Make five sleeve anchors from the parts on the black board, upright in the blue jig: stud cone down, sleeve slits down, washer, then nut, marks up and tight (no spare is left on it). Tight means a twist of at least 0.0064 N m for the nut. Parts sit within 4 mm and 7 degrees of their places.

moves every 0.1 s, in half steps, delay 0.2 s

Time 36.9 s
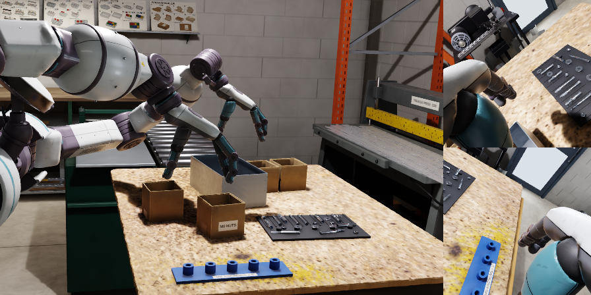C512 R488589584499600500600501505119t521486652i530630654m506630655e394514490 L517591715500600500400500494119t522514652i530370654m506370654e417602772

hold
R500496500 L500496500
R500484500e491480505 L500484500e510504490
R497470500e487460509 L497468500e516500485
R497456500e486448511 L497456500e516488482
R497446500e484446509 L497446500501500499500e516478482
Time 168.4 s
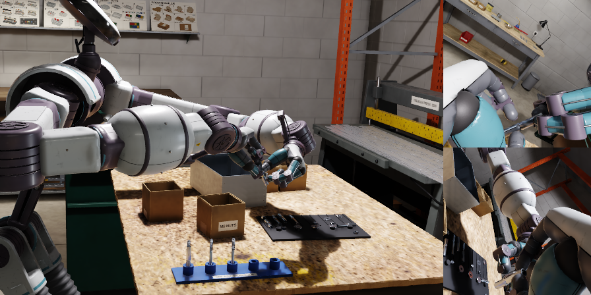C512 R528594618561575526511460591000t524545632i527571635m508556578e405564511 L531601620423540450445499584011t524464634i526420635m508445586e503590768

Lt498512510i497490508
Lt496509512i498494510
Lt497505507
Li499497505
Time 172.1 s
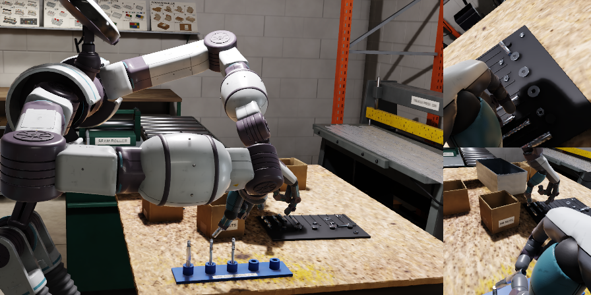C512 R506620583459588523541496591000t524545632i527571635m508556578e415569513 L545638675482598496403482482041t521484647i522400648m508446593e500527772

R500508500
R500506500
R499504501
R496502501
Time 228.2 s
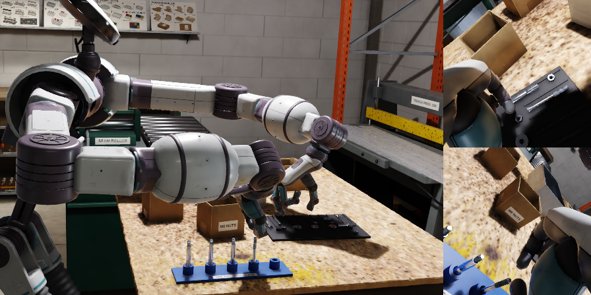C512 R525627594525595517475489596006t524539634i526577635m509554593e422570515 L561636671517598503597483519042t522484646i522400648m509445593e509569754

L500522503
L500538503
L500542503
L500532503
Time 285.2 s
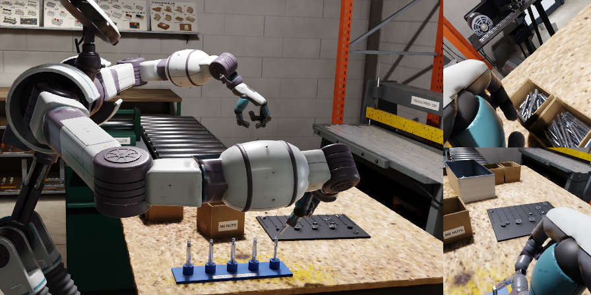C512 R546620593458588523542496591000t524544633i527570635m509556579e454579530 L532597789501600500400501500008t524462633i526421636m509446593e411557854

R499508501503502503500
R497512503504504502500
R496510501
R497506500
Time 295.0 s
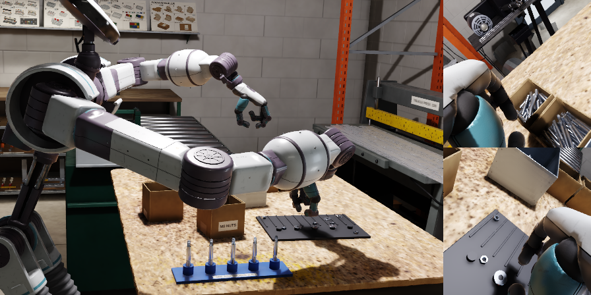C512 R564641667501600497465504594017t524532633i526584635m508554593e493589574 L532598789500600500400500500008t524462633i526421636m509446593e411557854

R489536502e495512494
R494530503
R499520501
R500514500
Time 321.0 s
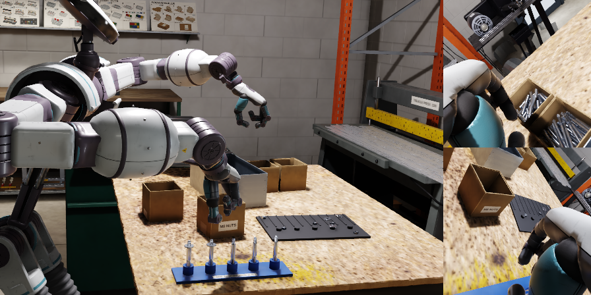C512 R509619597509600500549495587018t524531633i526585636m508554593e401562511 L532597789500600500400500500008t524462633i526421636m509446593e411556854

R589500583499516501500
R588500582499516501500e625552539
R589498583500514500500e622542548
R591500582500514500500
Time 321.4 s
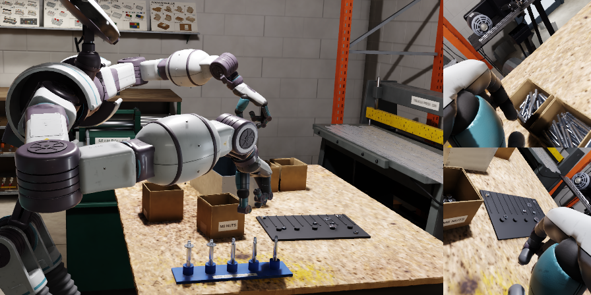C512 R528619614505600499559498581018t524531633i526585636m508554593e428576518 L532597789500600500400500500008t524462633i526421636m509446593e411556854

R591500582499514501500
R591504582499514501500
R591500582500516500500
R589502583499516501500e601512575
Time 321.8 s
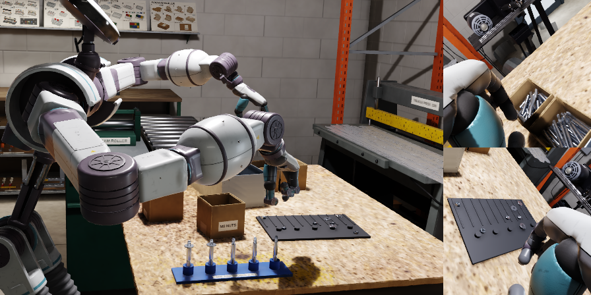C512 R547619631503600498567499574018t524531633i526585636m508554593e453584531 L532598789500600500400500500008t524462633i526421636m509446593e411556854

R589502583499514501500
R591502582499514501500
R589506581500516500500
R588510579500516500500
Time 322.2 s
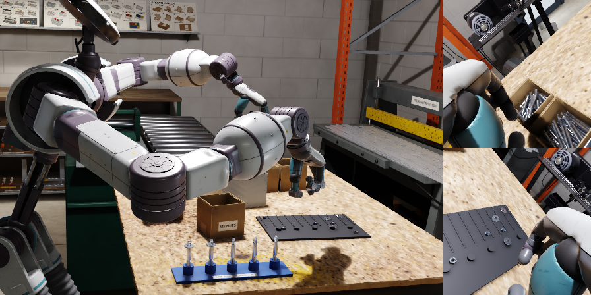C512 R566619648500600498575502566018t524531633i526585636m508554593e474586548 L532597789500600500400500500008t524462633i526421636m509446593e411557854

R580532573499516501500
R573552566499518501500e553514579
R554566548500516500500e532520558
R534568528500512500500
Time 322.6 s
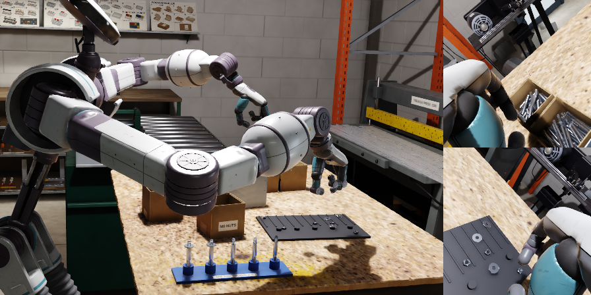C512 R582623662497600498581504558018t524531633i526585636m508554593e486588562 L532598789500600500400500500008t524462633i526421636m509446593e411557854

R515562510501508499500
R504552502
R499532499
hold
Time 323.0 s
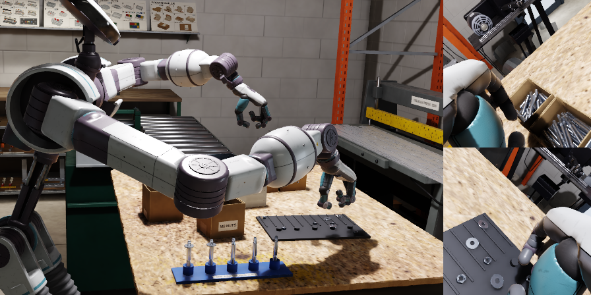C512 R588638668496600499586504551018t524531633i526585636m508554593e490594572 L532598789500600500400500500008t524462633i526421636m509446593e411557854

hold
R500502500
hold
R500510503
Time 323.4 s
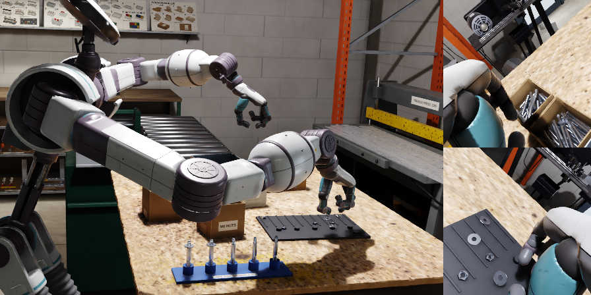C512 R588639668497600499586504551018t524531633i526585636m508554593e490595572 L532598789500600500400500500008t524462633i526421636m509446593e411557854

R501520507
R501532513
R501536513
R501536510
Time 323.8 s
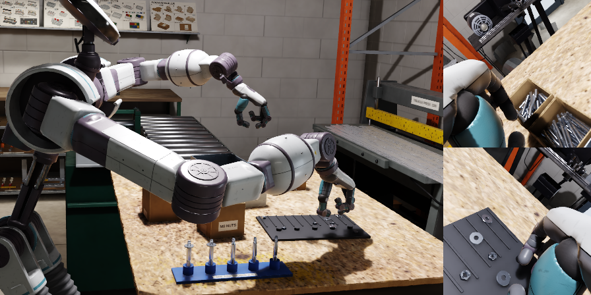C512 R588643669496600499586504551018t524531633i526585636m508554593e490597573 L532598789500600500400500500008t524462633i526421636m509446593e411557854

R501532507
R500524503e500504503
R499516501
R500508500
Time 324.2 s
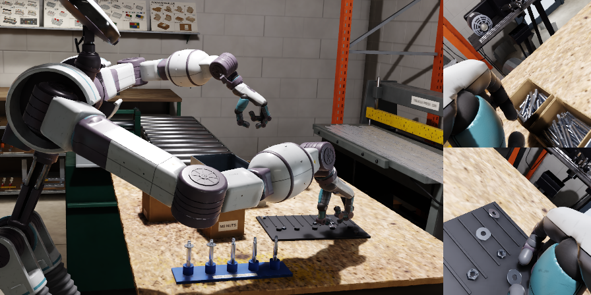C512 R588650671496600499586504551018t524531633i526585636m508554593e490600575 L532598789500600500400500500008t524462633i526421636m509446593e411557854

hold
R500504500
R501500499
hold
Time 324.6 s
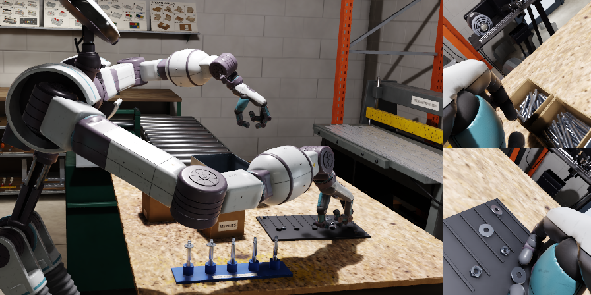C512 R588651671497600499586504551018t524531633i526585636m508554593e490600574 L532598789500600500400500500008t524462633i526421636m509446593e411557854

hold
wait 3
R499498501
hold
hold
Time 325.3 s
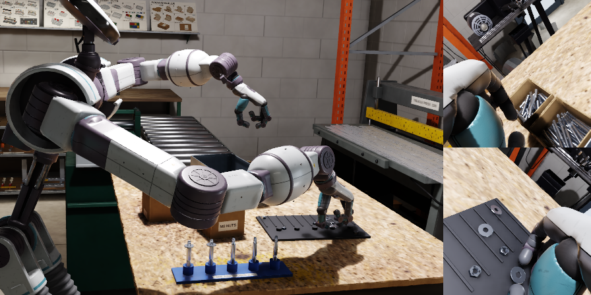C512 R588651671497600499586504551018t524531633i526585636m508554593e490600574 L532598789500600500400500500008t524462633i526421636m509446593e411557854

hold
Rt500503500i500497500
Rt500505500i500495500
Ri500495500
Rt500503500i501495500
Rt500502500i501495500
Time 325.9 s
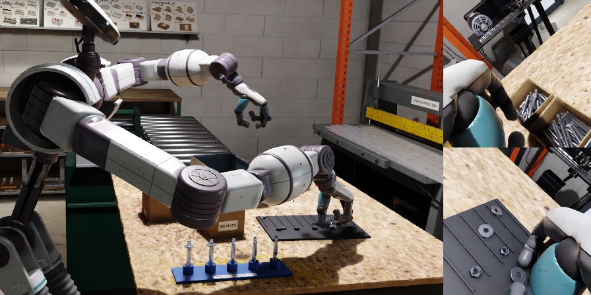C512 R588651671497600499586504551012t524535633i526580636m508554593e490600574 L532598789500600500400500500008t524462633i526421636m509446593e411557854

Ri501495500
Rt500502500i500495500
Rt500500499i500495500
Ri500498499
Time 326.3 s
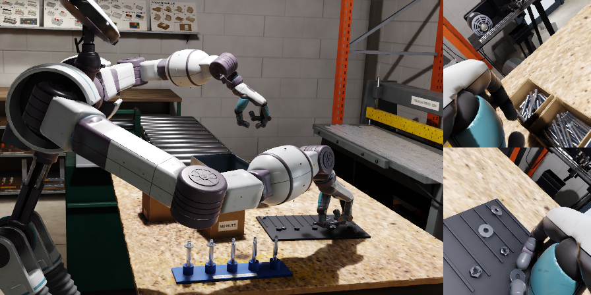C512 R588651671497600499586504551007t524537634i527575636m508554593e490600574 L532598789500600500400500500008t524462633i526421636m509446593e411557854

R500502500t501503498i501498498m500500497
Rm500499496
Rt501505499i501496499m500500496
Rm500500496
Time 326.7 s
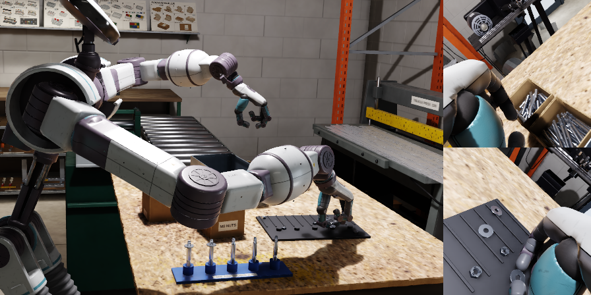C512 R588651671497600499586504551007t524537633i527574635m509554591e490600574 L532598789500600500400500500008t524462633i526421636m509446593e411557854

Rt500504499i500496499m500500496
Rm500500496
R500500500
R500496500m500501497
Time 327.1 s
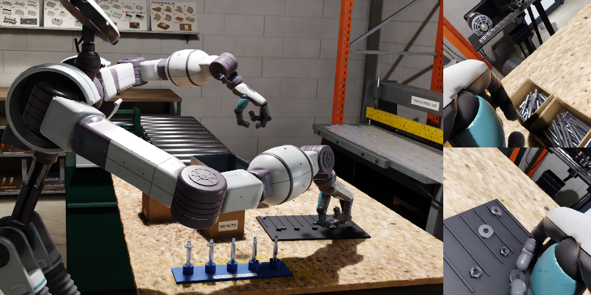C512 R588651671497600499586503551006t524537633i527574636m509554585e490600574 L532598789500600500400500500008t524462633i526421636m509446593e411557854

R500490500
R500482500
R500472500
R499458499
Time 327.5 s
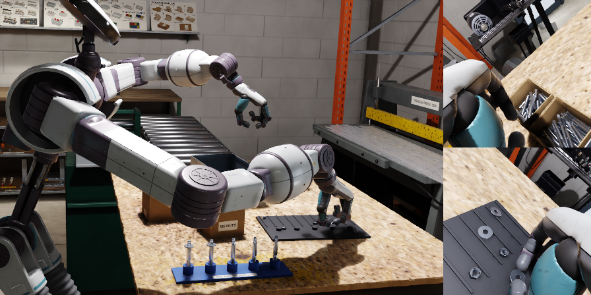C512 R588649671497600499586503551007t524537633i527574636m509555582e490599574 L532598789500600500400500500008t524462633i526421636m509446593e411557854

R492440491501498501500
R480418475504492504500
R467406459507488504500e485458451
R456406445508486506500
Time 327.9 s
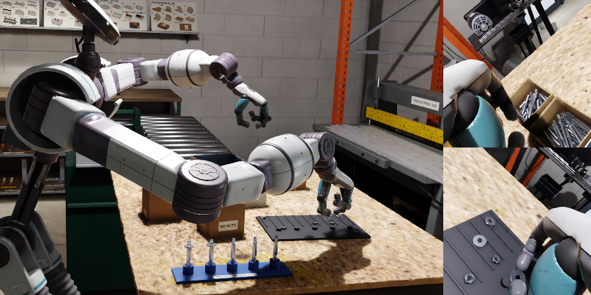C512 R587639670496600499585504552007t524537633i527574636m509555582e490596573 L532598790500600500400500500008t524462633i526421636m509446593e411557854

R444422432511484509500
R433450420511482512500
R426478410511482512500
R422492406511482512500
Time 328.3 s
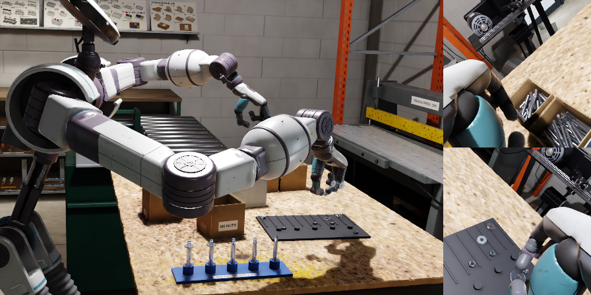C512 R575620656491599506578503563007t524537633i527573636m509555582e481589557 L532598789500600500400500500008t524462633i526421636m509446593e411557854

R421498404511482512500e419496420
R421502404511482512500
R421502404511482512500
R420504405509482513500
